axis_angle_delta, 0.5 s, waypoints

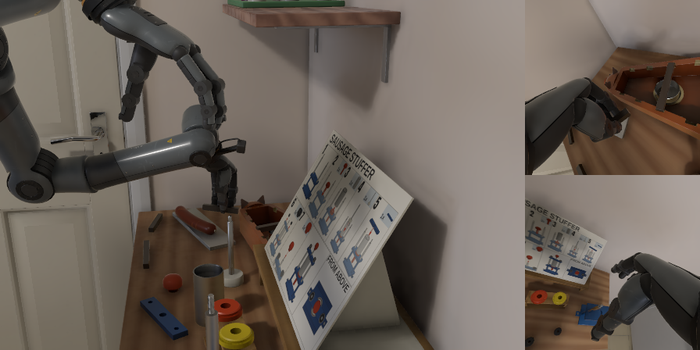R 505 14 440, 0 0 -100, 100 0 0, 96, tips 17 -13 122, 29 106 123, 6 107 125, -18 107 121. L 422 537 115, 3 -11 -99, -4 -99 11, 8, tips 17 -34 123, 25 -59 125, 6 -58 124, -13 -56 120. Base. Camera 764 -657 588, -20 93 -31, 98 20 -1

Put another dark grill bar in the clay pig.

right position: 0.0 0.0 0.0; rotation: 0.09 1.00 0.01 0.1
left position: 5.9 7.9 0.0; rotation: -0.05 0.03 1.00 33.8; gripper: 0.0; thumb: 0.1 -1.5 -0.5; index: -0.1 0.8 -0.3; middle: 0.0 0.3 -0.1; ring: 0.0 0.2 -0.1
base: 0.0 0.0 0.0
